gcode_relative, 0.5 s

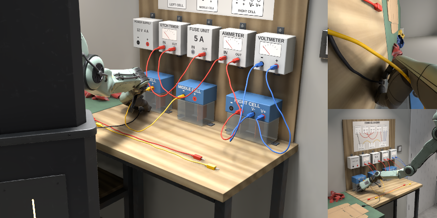R 693 -416 5, 39 -61 -69, 82 57 -3, 11, tips 22 35 129, 23 78 130, 8 52 89, -14 49 80. Base. Camera -955 -41 592, 91 -26 -33, -27 -96 0

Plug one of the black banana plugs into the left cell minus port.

G91 G1 X-1.4 Y2.0 Z-0.4 A0.6 B-1.0 C-0.1 S3.9
M100 (thumb) 0.0 3.5 0.1
M100 (index) -0.4 -3.8 -0.1
